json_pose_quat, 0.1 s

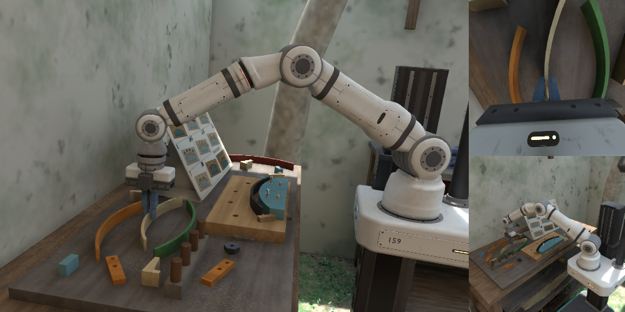R 303 -641 52, 1 0 -100, -10 99 0, 6. Base. Camera 1165 -223 457, -94 -23 -25, -26 96 7
{"arm": {"position": [0.303, -0.641, 0.052], "rotation": [0.002, -0.052, 0.999, -0.002], "gripper": 0.006}, "base": [0.000, 0.000, 0.000]}

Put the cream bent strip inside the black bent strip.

{"arm": {"position": [0.303, -0.641, 0.055], "gripper": 0.000}}
